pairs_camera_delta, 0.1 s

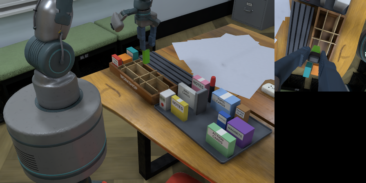R 29 -199 1336, 3 82 57, -83 34 -44, 30. Base. Camera 1556, -3 -81 -58

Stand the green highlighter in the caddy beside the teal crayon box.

position x=-22 y=-19 z=+47 rotation rx=+0.6 ry=-0.2 rz=+0.1 grip=-4 | base forward=+0 left=+0 turn_left=+0.0
